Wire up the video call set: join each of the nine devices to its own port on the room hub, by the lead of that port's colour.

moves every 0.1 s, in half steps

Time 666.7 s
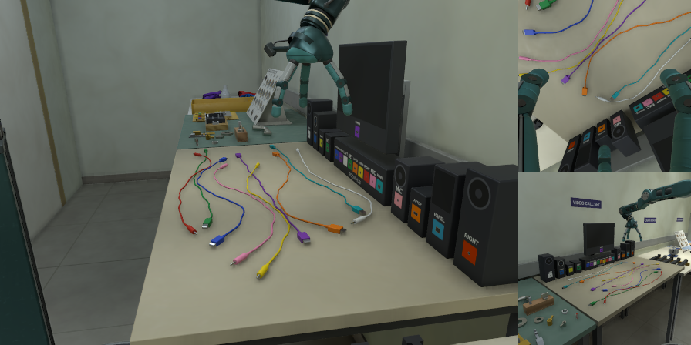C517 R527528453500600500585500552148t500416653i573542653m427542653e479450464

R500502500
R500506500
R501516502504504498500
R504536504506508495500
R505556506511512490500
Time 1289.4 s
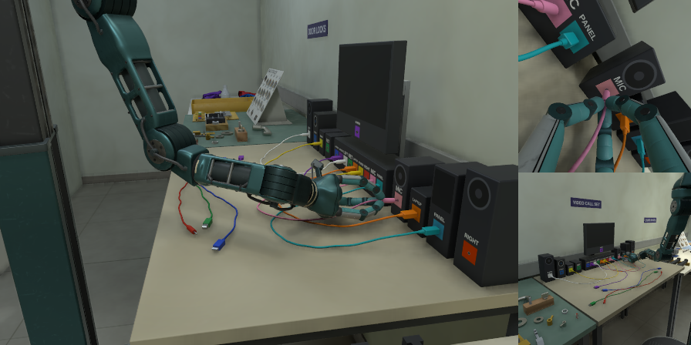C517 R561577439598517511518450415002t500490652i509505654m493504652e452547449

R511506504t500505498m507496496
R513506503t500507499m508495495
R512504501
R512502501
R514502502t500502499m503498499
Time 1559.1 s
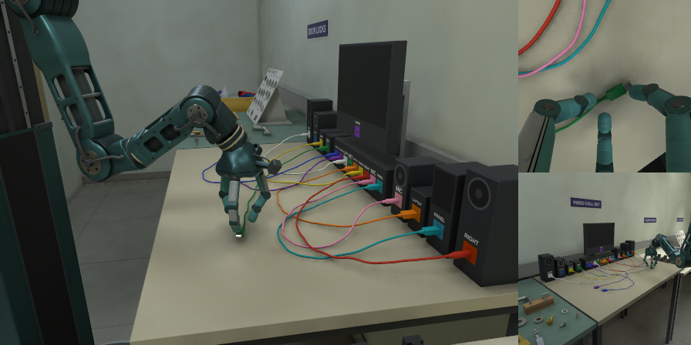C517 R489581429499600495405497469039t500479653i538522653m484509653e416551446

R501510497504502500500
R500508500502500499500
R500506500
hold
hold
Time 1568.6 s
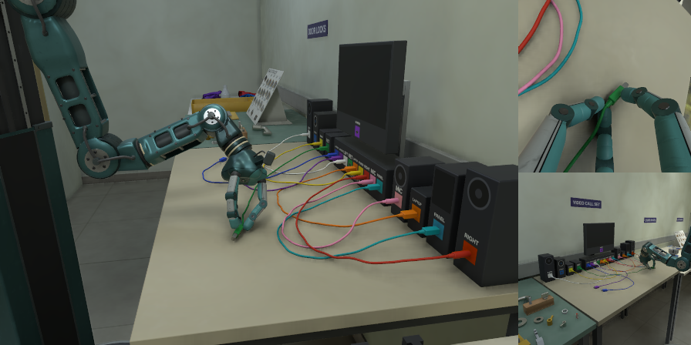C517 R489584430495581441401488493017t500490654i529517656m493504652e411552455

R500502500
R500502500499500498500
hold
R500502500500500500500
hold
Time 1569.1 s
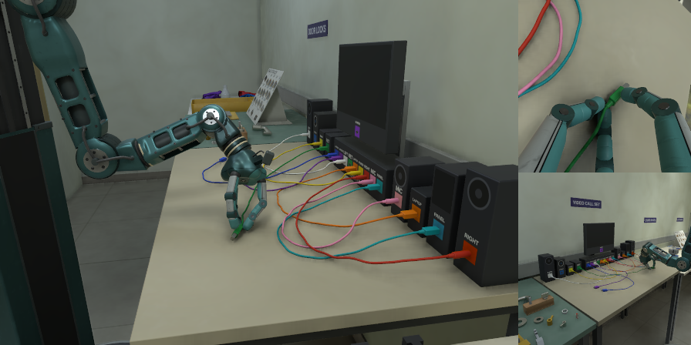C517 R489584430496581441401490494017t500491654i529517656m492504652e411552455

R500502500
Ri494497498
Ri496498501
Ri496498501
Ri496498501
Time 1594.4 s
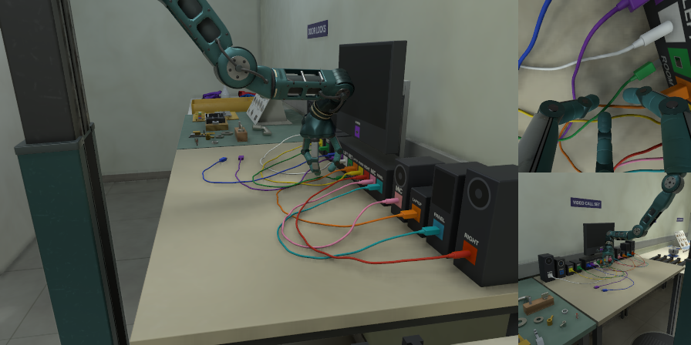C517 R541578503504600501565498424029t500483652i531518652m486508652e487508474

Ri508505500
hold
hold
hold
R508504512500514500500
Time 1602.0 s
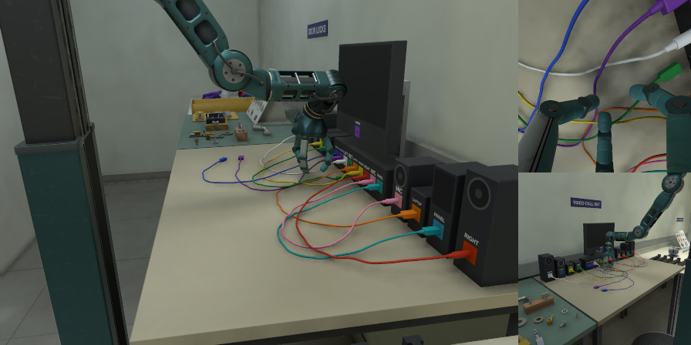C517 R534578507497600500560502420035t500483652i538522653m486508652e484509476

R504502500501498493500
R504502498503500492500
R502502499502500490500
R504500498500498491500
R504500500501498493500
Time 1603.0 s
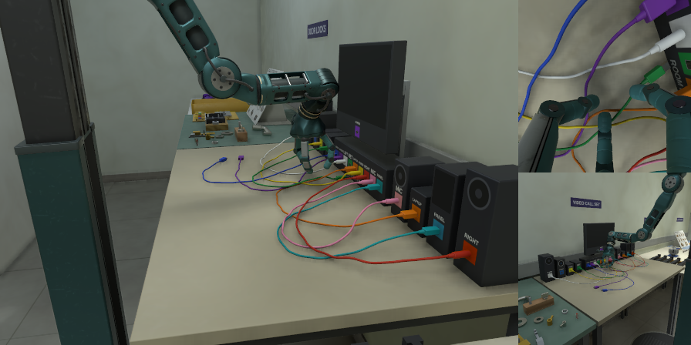C517 R536578506511599503561495421035t500483652i538522653m486508652e477513474

R504502500500500491500
R504502500500500491500
R504502500503498492500
R504500498503498492500
R504502498501500493500
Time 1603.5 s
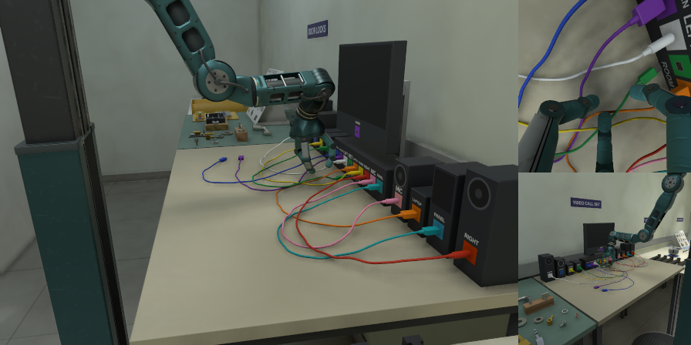C517 R538578506519598504562492422035t500483652i538522653m486508652e474514473

R504502498501500493500
R504502498501498493500
R504502498503498492500
R504500500503498492500
R504502498501500493500
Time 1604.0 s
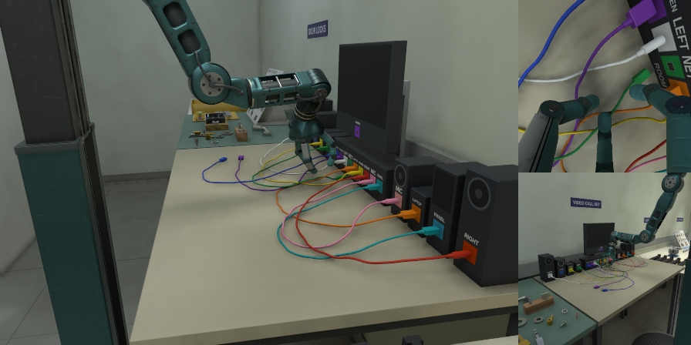C517 R539578506525597506562489422035t500483652i538522653m486508652e472516472

R504502498500500491500
R504502498500498491500
R504502500501498493500
R504502500503498492500
R504502498503500492500
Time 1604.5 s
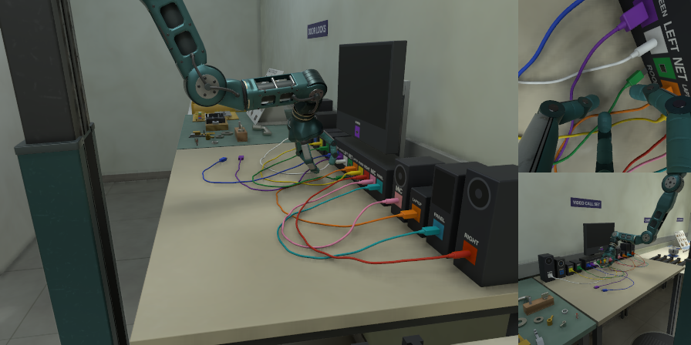C517 R540577506532594507562485423035t500483652i538522653m486508652e469517471

R504502498501500493500
R504500498501498493500
R504500500500498491500
R504502498502500490500
R504502498503500492500
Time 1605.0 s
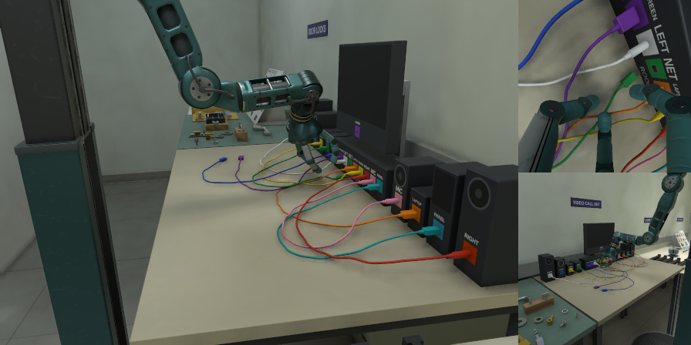C517 R541577505538592508561481423035t500483652i538522653m486508652e466518470

R504502498501498493500
R504502500501498493500
R504502500501498493500
R504502498503500492500
R504502498503500492500
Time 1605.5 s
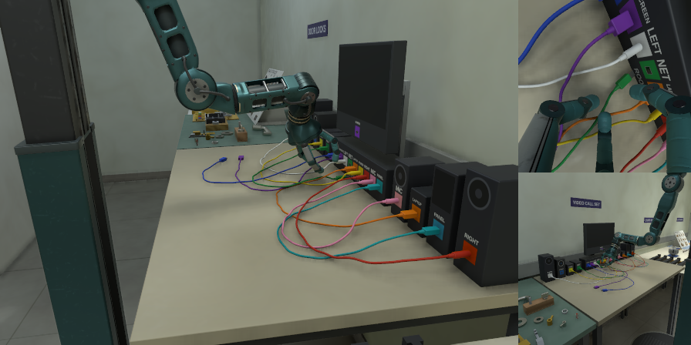C517 R543577505545589510560478423035t500483652i538522653m486508652e463519469

R502502499501498493500
R504500500500498491500
R504502500500500491500
R504502498503500492500
R504502498503498492500
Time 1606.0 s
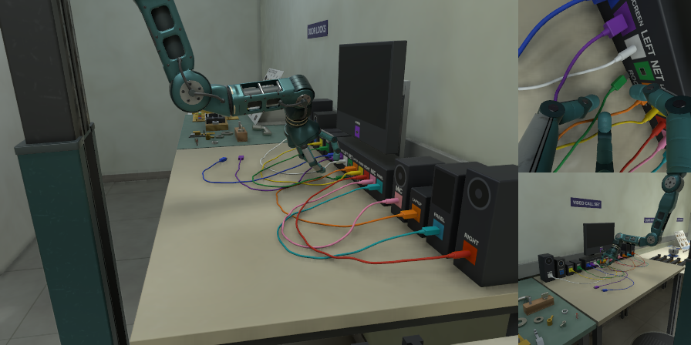C517 R544577505551585511559474424035t500483652i538522653m486508652e461519469

R504502498501498493500
R504502498501500493500
R504502498501500493500
R504502498501498493500
R504502498502498490500
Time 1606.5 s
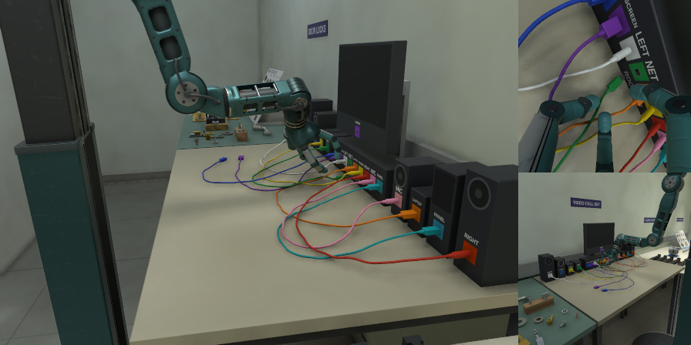C517 R545576505557581513558471424035t500483652i538522653m486508652e458520468

R506502499502500490500
R504502498501500493500
R504502498501498493500
R504502498501498493500
R504502500503498492500
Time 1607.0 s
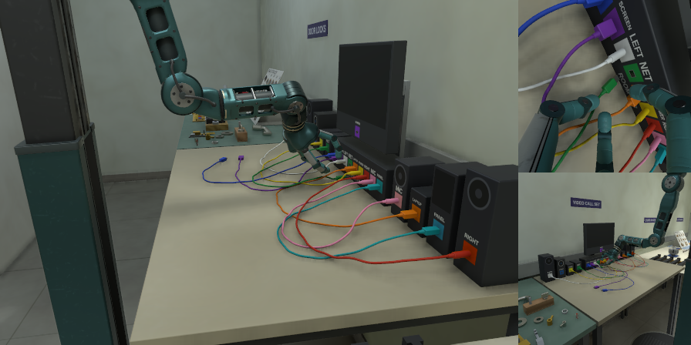C517 R546576504562577515557468424035t500483652i538522653m486508652e456520467

R504502500501500493500
R502502499500500496500
hold
hold
hold
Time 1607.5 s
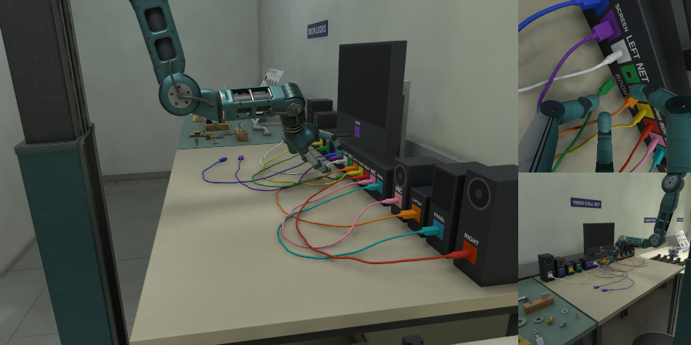C517 R547576504565574515556466424035t500483652i538522653m486508652e455521467

R488502490501496502500
R475502481500492504500
R464508473498488505500
R462514470497488508500
R467520474497488508500
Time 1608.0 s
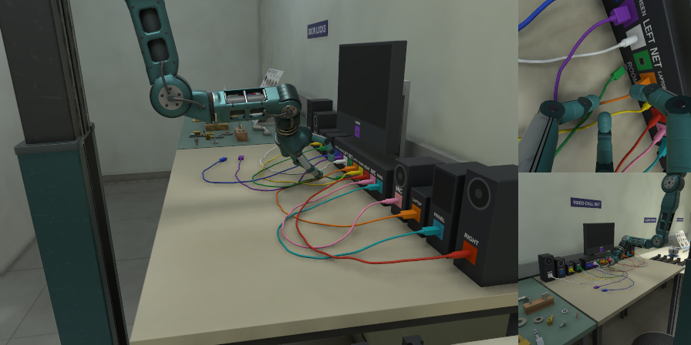C517 R540577499561577519563468429035t500483652i538522653m486508652e451521465

R476522483498490505500
R487522491
R496518497498498501500
R499512498
R500508500
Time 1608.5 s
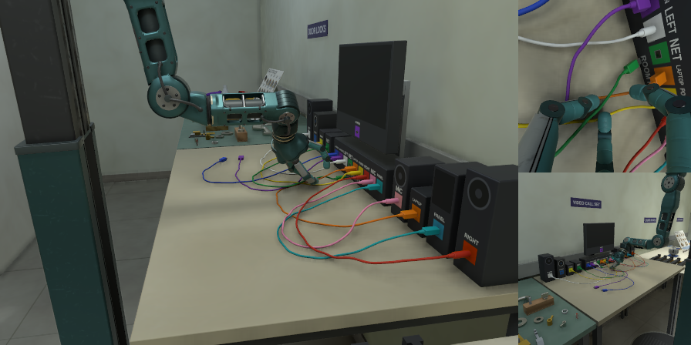C517 R537582497558579521567469433035t500483652i538522653m486508652e450521465

hold
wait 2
Rt500506500m506497500
hold
Rt500505500m506497500
hold
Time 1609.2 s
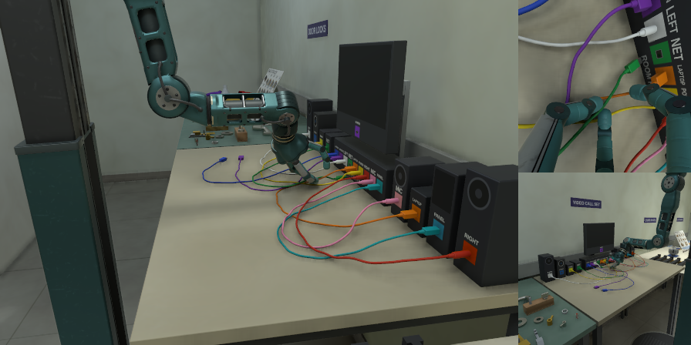C517 R537582497558579521567469433028t500489653i538522653m491505653e450521465

hold
hold
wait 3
R496500502500502500500
R495498507500504500500
R490496516500510500500
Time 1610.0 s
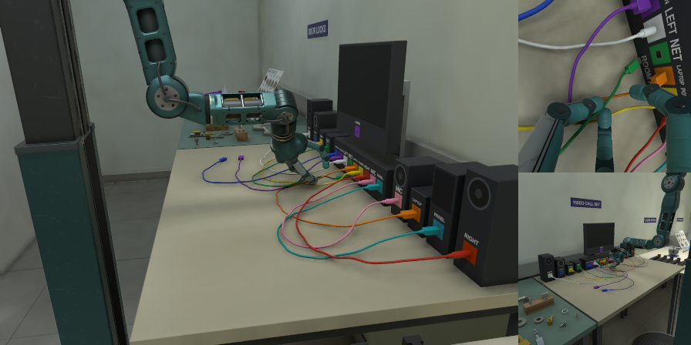C517 R536581498558579520566469431027t500489653i538522653m491505653e449522465

R485498523500516500500
R476500532500522500500
R471500535502522499500
R465502533502520499500
R463504528500516500500
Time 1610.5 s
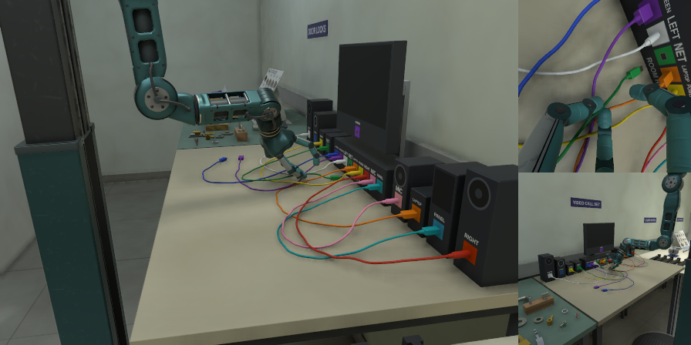C517 R529581506561579509552469420027t500489653i538522653m491505653e442522464

R463506519500506500500
R467506510
R475504504502496499500
R483504502
R491504500
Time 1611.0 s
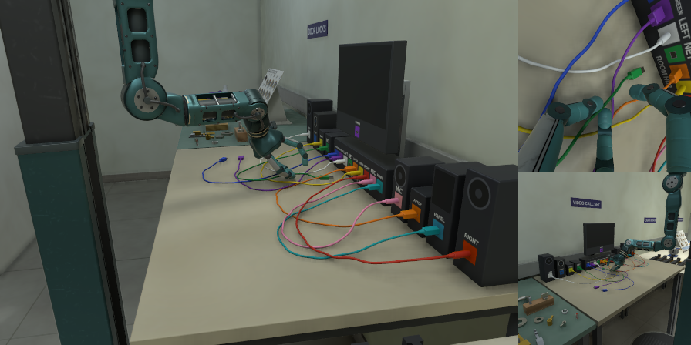C517 R522581508561578509552469420027t500489653i538522653m491505653e436522462

hold
hold
R500502500
R499502498
R499502489498494501500
R499504480498486501500
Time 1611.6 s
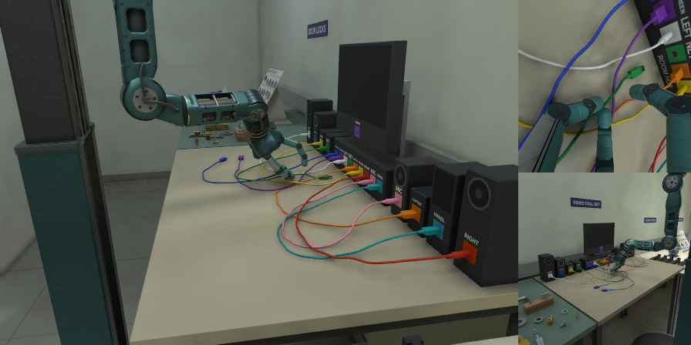C517 R522582506561579511554469422027t500489653i538522653m491505653e436522461

R500504478500486500500
R501506479500488500500
R501504488
hold
hold
R500502500t500493500m494503500
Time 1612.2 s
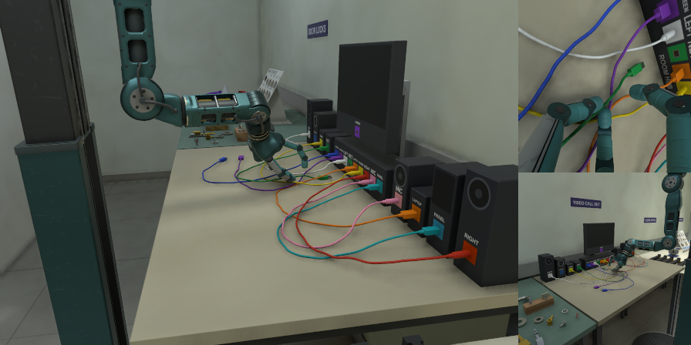C517 R522582503560579515560469426027t500489653i538522653m491505653e435522462

hold
Rm494503500
hold
hold
hold
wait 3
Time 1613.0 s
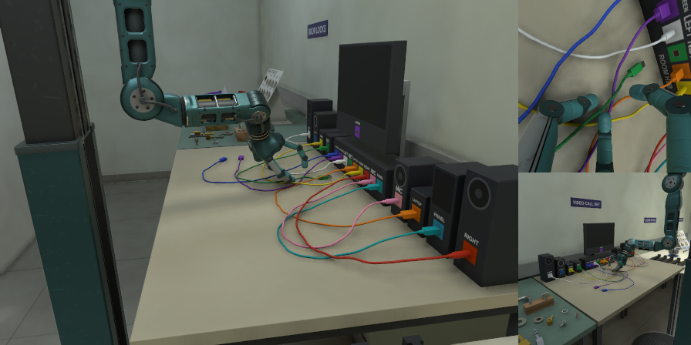C517 R522582503560579515559469426036t500482653i538522653m485509653e435522462

R504490498499500507500
R508478498497500513500
R519476502495502521500
R530480507494504528500
R544486511493504535500
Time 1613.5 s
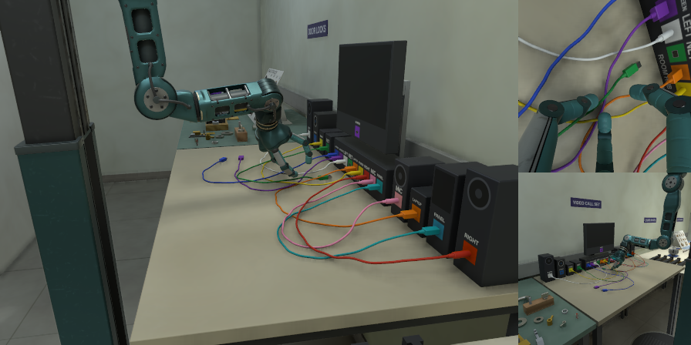C517 R525578503549587512562475426037t500482653i538522653m485509653e445522465

R553494516492504538500
R556502519490506538500
R556508517492506538500
R547512514493502535500
R538514510494500532500
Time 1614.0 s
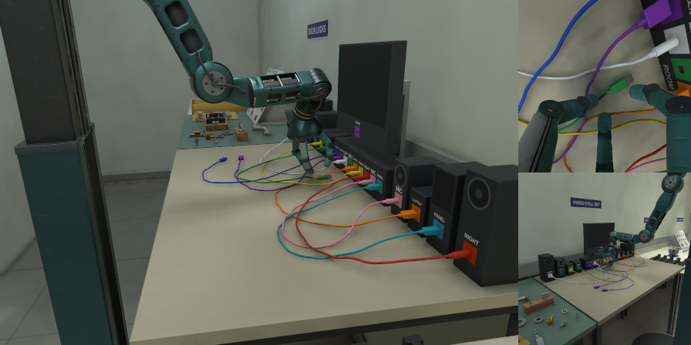C517 R538578507518598503565491425037t500482653i538522653m485509653e476514474

R521512505495500525500
R507510501497500517500
hold
hold
R497502499500500500500
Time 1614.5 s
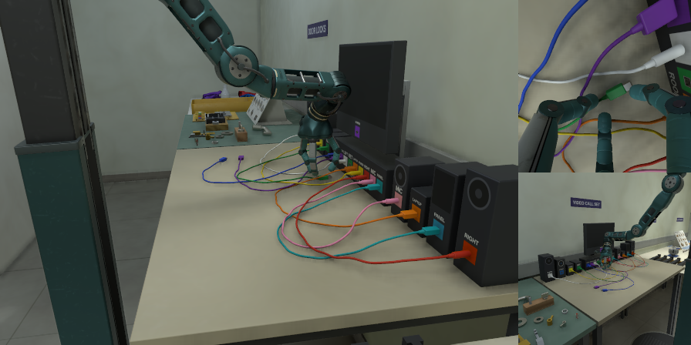C517 R540580508504600501566498425037t500482653i538522653m485509653e487507477

hold
R500504500
R501510502502500495500
R501518502502500490500
R498518501
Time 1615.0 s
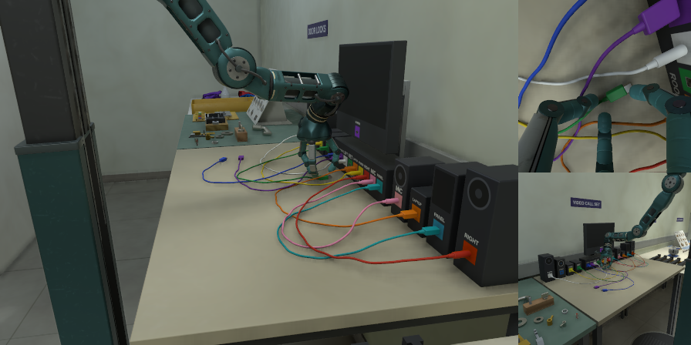C517 R540581508507600502566496425037t500482653i538522653m485509653e485508476

R500516500500500496500
R500514500
R500512500
R500510500
R500510500
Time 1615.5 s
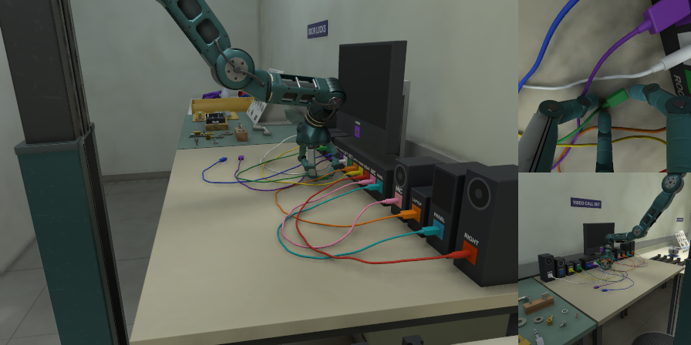C517 R540584508509600502566495425037t500482653i539522653m485509653e485508476

hold
Rt500500499i500500499
Rm500500499
hold
Ri499500500
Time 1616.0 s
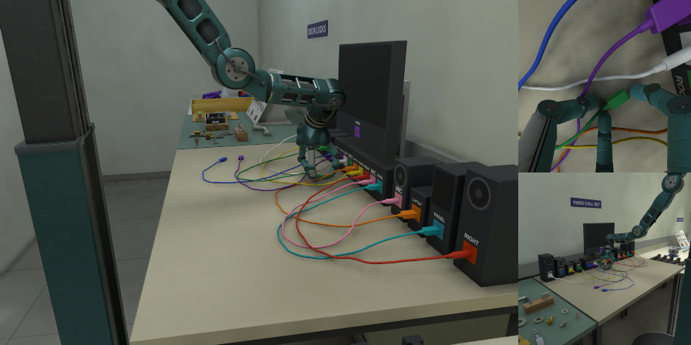C517 R540585508509600502566495425037t500482652i539522652m485509652e485508476

Rt500507501m506497500
Ri499499501
Rt500506501i499499502m506497500
Rm504498500
Rm503498500
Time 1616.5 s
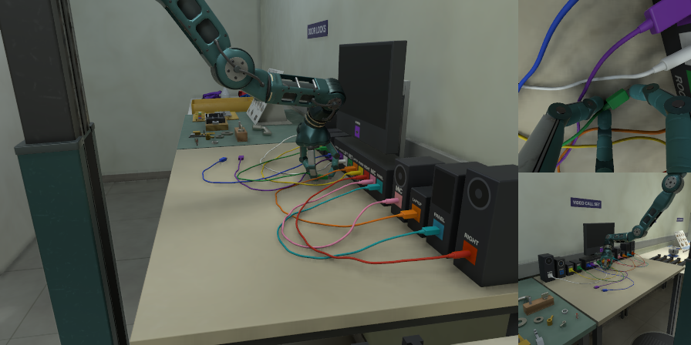C517 R540584508510600502566495425028t500489653i538522653m490506653e485508476

Rm504497500
Ri499499500m506496499
Ri499499499m508495498
Ri499500498m509495496
R500506500i500500498m508495495
Ri500500497m505497496
hold
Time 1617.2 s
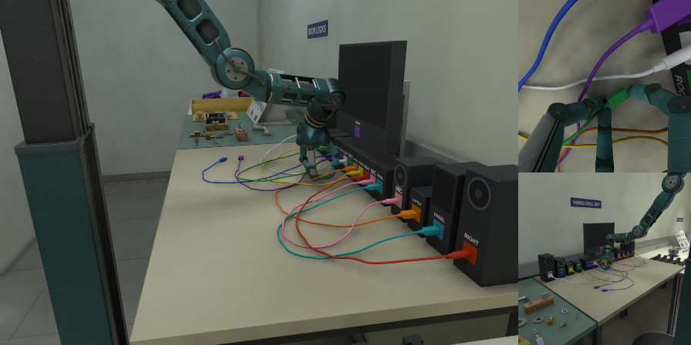C517 R540584508510600502566495425026t500489653i539523651m493504653e485508476

Ri499500502m499500499
Ri500500502
R500504500500500496500m498501500
R497504499502500486500i499499501m499500499
R497504499505498475500m501499499
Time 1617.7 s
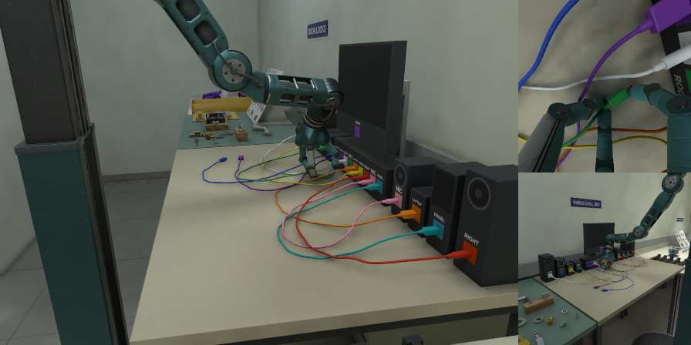C517 R540584508513599502566493425027t500489653i539522652m491505653e482510476

R495504498508498467500
R495504498508498462500m502499500
R495504498507498461500i500500499m504498500
R495506498507498461500
R495506498507498461500m504497499
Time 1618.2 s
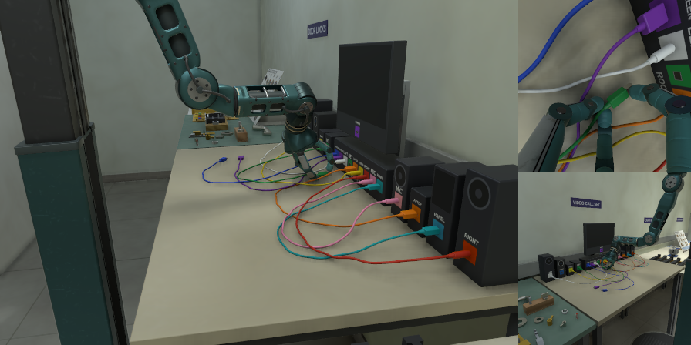C517 R539584508544589510562478425026t500490653i538522652m492505654e463519470

R496506500506498468500m505497498
R497506499504498482500m505497497
Rm503498497
Rm501499498
R503504501
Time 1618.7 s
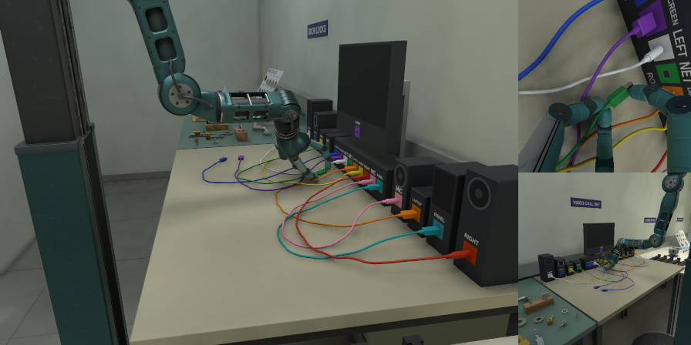C517 R539584508556582513560471425025t500490653i538522652m493504652e455521468

hold
Rm500500501
hold
hold
Rm501499499
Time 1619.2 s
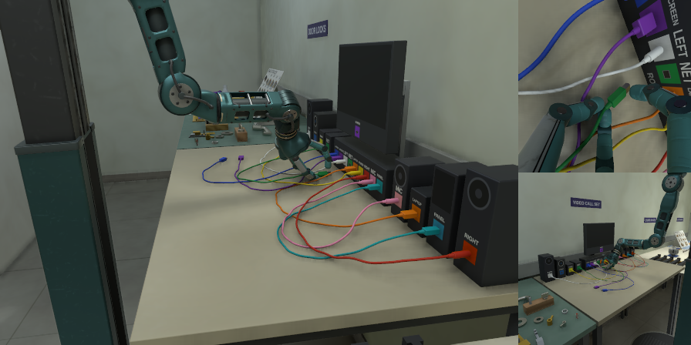C517 R539584508556582513560471425025t500490653i538522652m492505653e455521468

hold
hold
hold
hold
hold
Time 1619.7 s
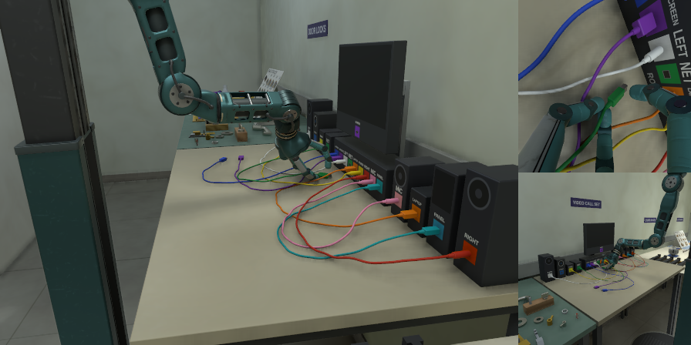C517 R539584508556582513560471425025t500490653i538522652m493504653e455521468

R500504500499500498500
Ri495497501
Ri497498502
Ri497498502
Ri497498502
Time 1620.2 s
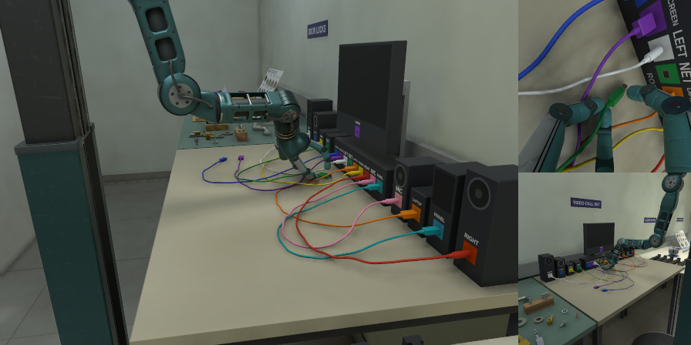C517 R539584508557581513559470425022t500491653i535520654m493504653e455521468

hold
Ri497498501
Ri497498501
Ri496498501
hold
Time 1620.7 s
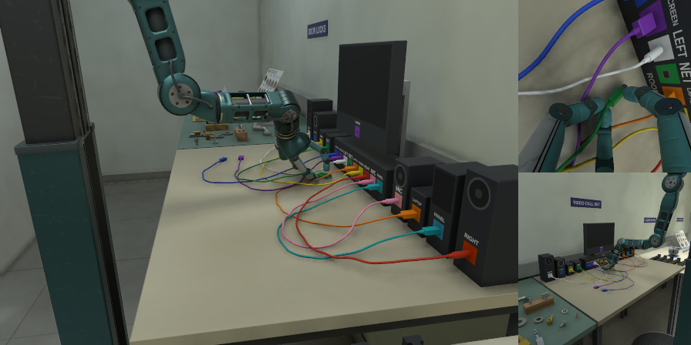C517 R539584508557581513559470425019t500491653i531518656m493504653e455521468

Ri496498501
Ri496498501
Ri496497501
Ri494497500
Ri493496499
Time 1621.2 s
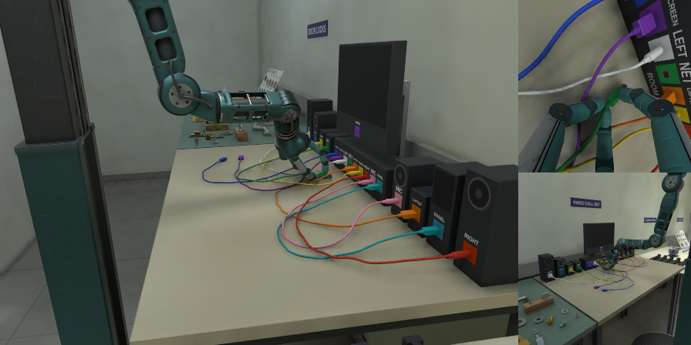C517 R539584508557581513559470425015t500491653i526515657m493504653e455521468

R500504500504500496500i493496498
R499504498512502485500
R498504496521508483500i496498499
R497504495529514490500
R500502496534516501500
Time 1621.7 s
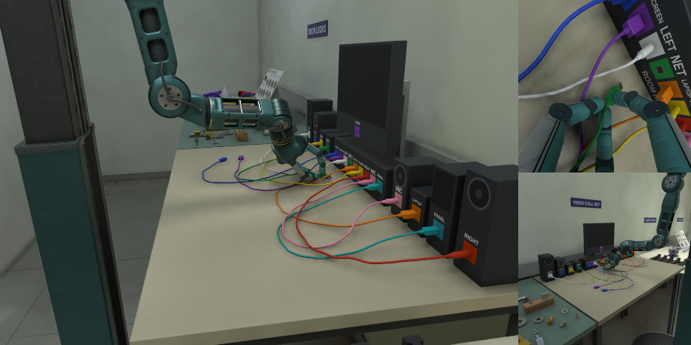C517 R539584508564575519554474420010t500490653i519511656m493504653e449522466

R503502496536516509500
R503504496532514515500
R504504498529508521500i499499499
R502504499521504519500i497498499m499500500
R500504500
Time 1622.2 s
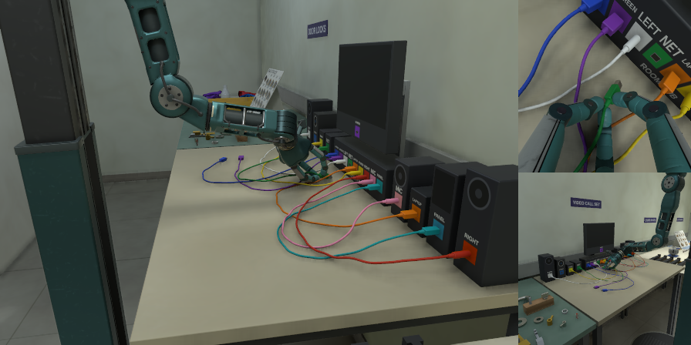C517 R539584507558574533545504411009t500490653i518510655m494504652e452521465

Rm498501501
Ri497498499m497502501
Ri499500499
Ri494497499m496502502
hold
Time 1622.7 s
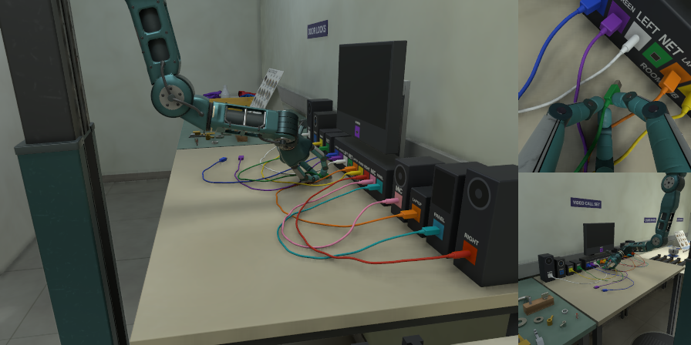C517 R539584507557575534545507411009t500489653i517510655m493504652e452521465

hold
Rt500501499
Rt500502499i497498498m498501500
Ri498498499m499500500
Ri498498499
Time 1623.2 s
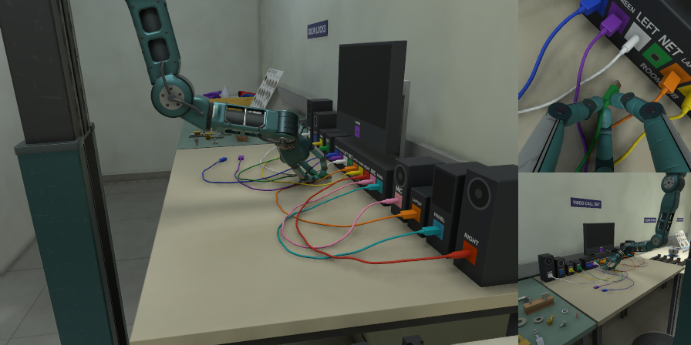C517 R539584507557575534545507411008t500489653i515509655m492505653e452521465

Ri498498499m500500499
hold
hold
R496506502488494495500
R495506503477490489500
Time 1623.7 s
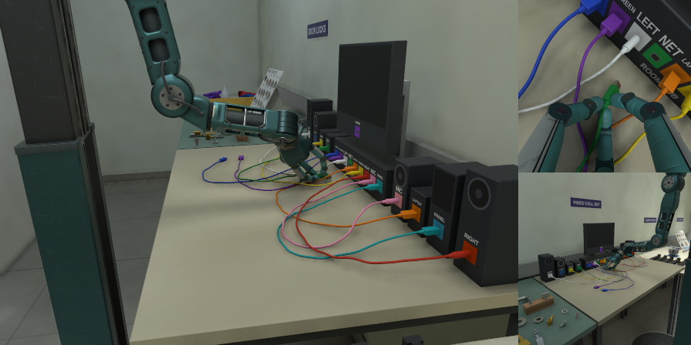C517 R539584507557575533546504411008t500489653i515509655m492504652e452521465

R496504504470488486500
R496504504470486486500
R497504504472486485500
R499502503472486485500m502499500
R500502504472488485500m504498500
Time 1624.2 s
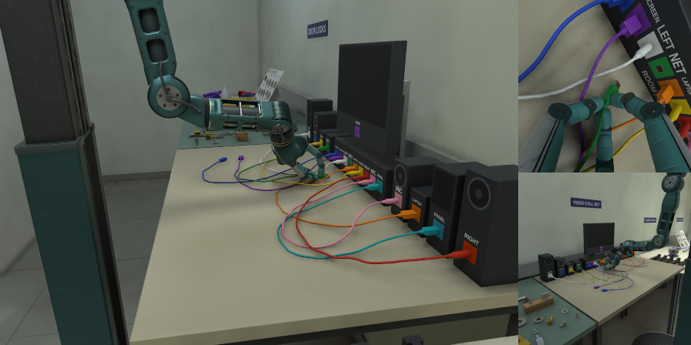C517 R539584508564574521555475420009t500489653i515509655m492505652e449522466

R500502504475490486500
R498502501487492482500i497498499
R496504500498496479500m504498498
R496504497505500475500i497498499
R496502497509500473500
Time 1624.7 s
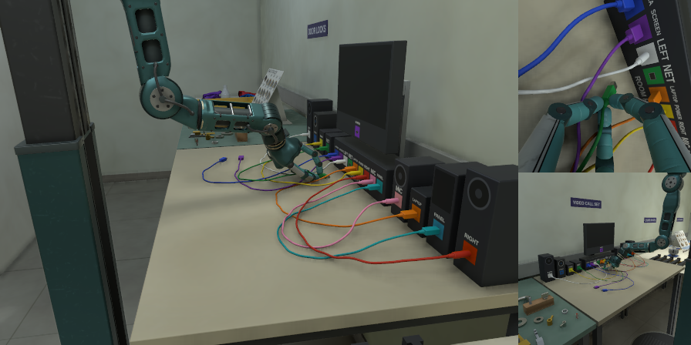C517 R538584508576563518552458426006t500489653i513508655m493504653e444522465

R497502499509500473500
R497502499507500474500i498499499m499500499
R497502499i497498499m497501499
Ri496498499m496502500
R501502502499500498500m499501501
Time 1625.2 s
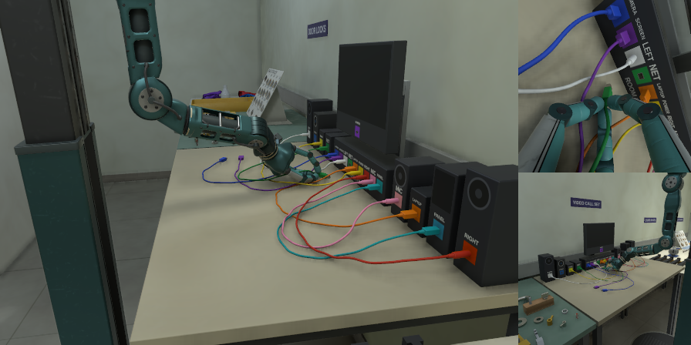C517 R538583508585549521545454424005t500490653i511506654m492504652e439522463

Ri497498499
R500502500i497498499m502499500
Ri497498499
Ri496498499
Rm503498499
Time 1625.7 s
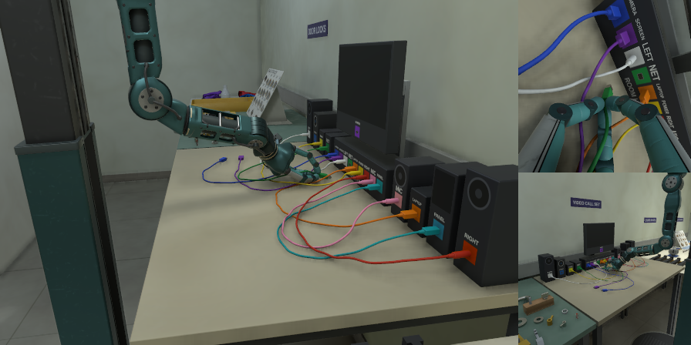C517 R538583508585548521545453424003t500490653i509505654m491505653e439522463

R500498500i496498498m504497498
R500496500m506497498
R500496500m507496497
Rm508496496
hold
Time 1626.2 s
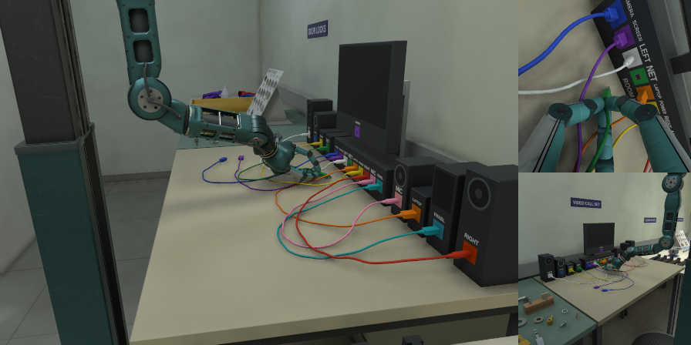C517 R538582508585548521545453424002t500490653i509505654m493504653e439522463

Rm507496495
Rt500499499i498499498m506496495
Ri497498497m505497496
Ri495497496m505497496
Ri494496496
